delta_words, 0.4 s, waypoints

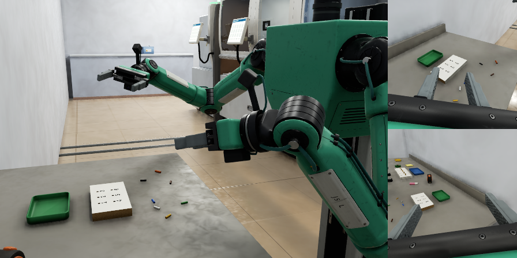R -240 115 1089, -31 11 -94, -93 -24 28, 110. L -7 180 623, -81 29 51, 58 22 79, 45. Camera 350, 0 24 97, 100 0 0

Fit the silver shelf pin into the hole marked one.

R right 0 tipaway 0 L left 58 down 126 away 54 tipaway 3 tipright 18 close 5
